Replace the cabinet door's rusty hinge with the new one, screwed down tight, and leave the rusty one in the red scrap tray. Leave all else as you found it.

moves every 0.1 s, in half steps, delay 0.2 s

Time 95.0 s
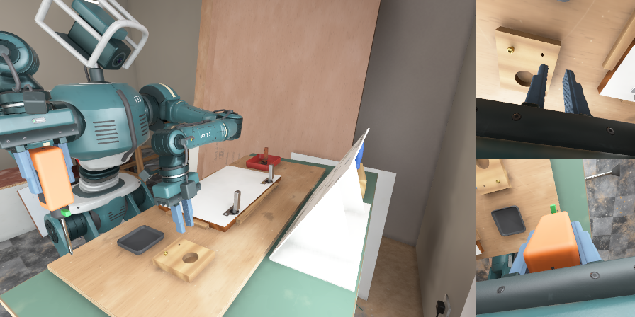C519 R416547352511599493449500414042e348521325 L463593380513599492551500586022e488541452

L475500470
hold
hold
hold
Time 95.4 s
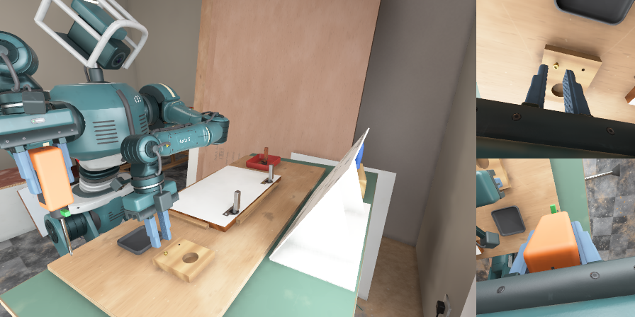C519 R416547352511599493449500414042e348521325 L456592372513599493551500586022e481541443

hold
L503500499
hold
hold
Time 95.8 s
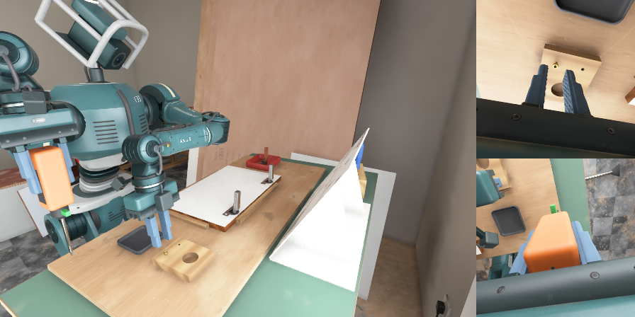C519 R416547352511599493449500414042e348521325 L457593372513599492551500586022e481541444

hold
L503516499
L504532497
L501534498
L500522500e501504503
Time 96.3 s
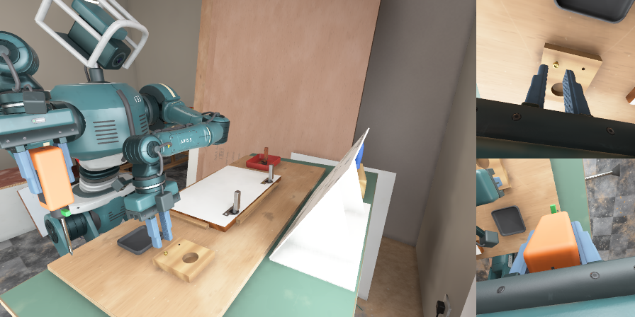C519 R416547352511599493449500414042e348521325 L457595371513599492551500586022e481543444

L500514500
hold
L500502500
L500500500499500502478
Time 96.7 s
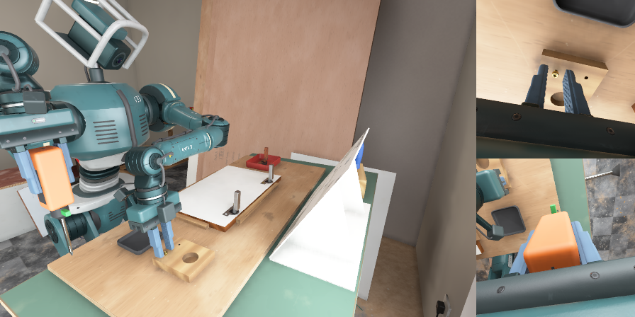C519 R416547352511599493449500414042e348521325 L457600371513599492551500586022e481544444

hold
hold
hold
hold
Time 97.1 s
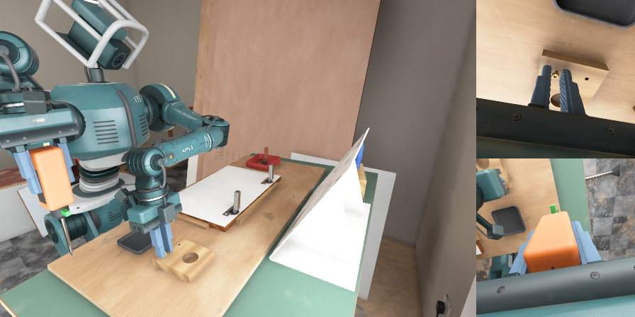C519 R416547352511599493449500414042e348521325 L457600371512599492551501586009e481544444

hold
L505472509
L515450520
L535460546
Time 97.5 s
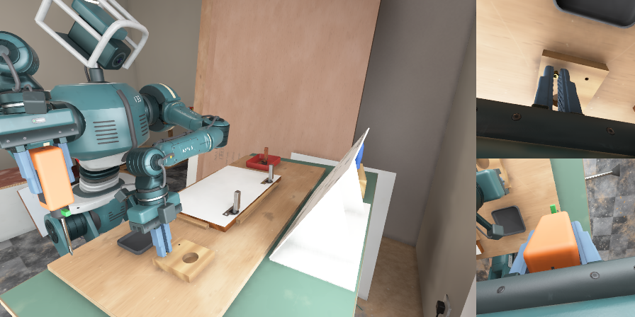C519 R416547352511599493449500414042e348521325 L457599371512599492551500586008e481544444

L555486569
L565498581501500498500e558498582
L564500584e552498585
L562500583e546498589
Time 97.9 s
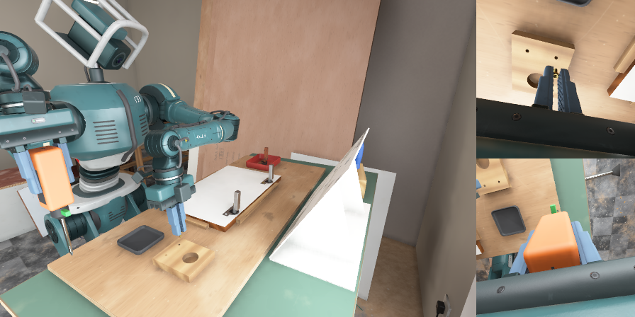C519 R416547352511599494449500414042e348521325 L468592385513599492551501586008e492541458

L564502584e539498593
L566500583e532498594
L563502582e525498595
L552510567e516502581
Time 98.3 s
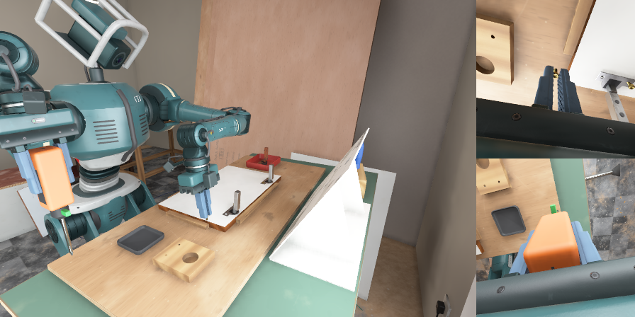C519 R416547352511599494449500414042e348521325 L481592404513599492552500586008e501541478

L539516552e509500560
L522512528e504502533
hold
hold
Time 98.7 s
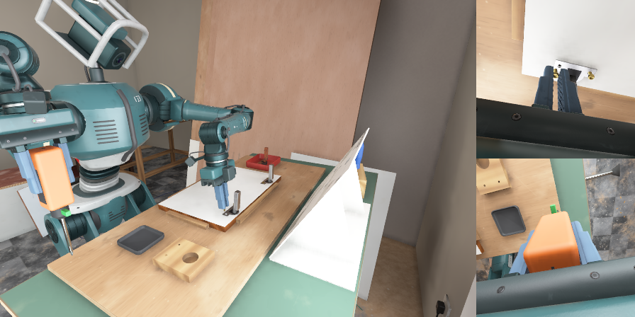C519 R416547352511599494449500414042e348521325 L490595415512599492551500586008e503541490

hold
hold
L502508501
L502518501
L502518501
